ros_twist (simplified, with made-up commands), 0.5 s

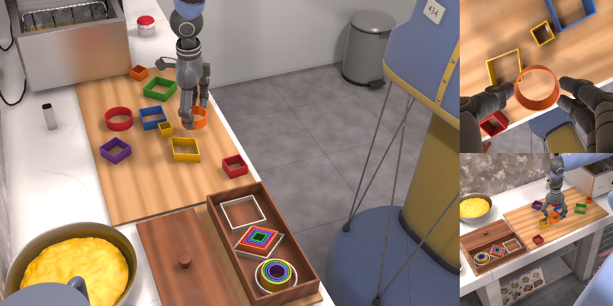R 697 -276 106, -2 -1 -100, -64 -77 2, 62, tips 0 -43 176, 15 42 178, -15 42 178. Base. Camera 1139 753 958, -35 -66 -67, -88 47 0

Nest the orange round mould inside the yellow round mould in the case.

twist: {linear: {x: 0.022, y: 0.231, z: 0.001}, angular: {x: 0.02, y: 0.00, z: -0.13}}
gripper: {position: 0.048}
thumb: {thumb_x: 0.000, thumb_y: 0.000, thumb_z: 0.000}
index: {index_x: 0.000, index_y: 0.000, index_z: 0.000}
middle: {middle_x: 0.000, middle_y: 0.000, middle_z: 0.000}
cmd_vel: {linear: {x: 0.000, y: 0.000}, angular: {z: 0.000}}
